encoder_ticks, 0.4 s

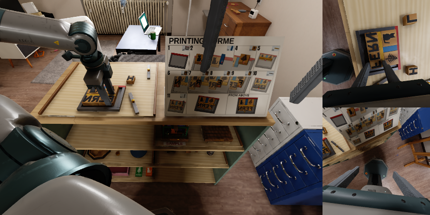R joints 127 11 -75 106 -49 98 -77, 359 43 333, 0 0 -100, 0 -100 0, 128. L joints 11 109 -17 136 -88 72 -14, 374 486 44, 11 8 -99, 83 54 13, 48. Torso joints 626. Base. Camera 120 47 471, 56 38 -73, 56 -83 0
3490,2169,1194,3251,1492,3164,1173,128,2179,3285,1852,3598,1041,2863,1888,48,626,0,0,2048

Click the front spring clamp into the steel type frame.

3490,2169,1194,3251,1492,3164,1174,128,2188,3295,1865,3595,1067,2870,1881,48,626,0,0,2048
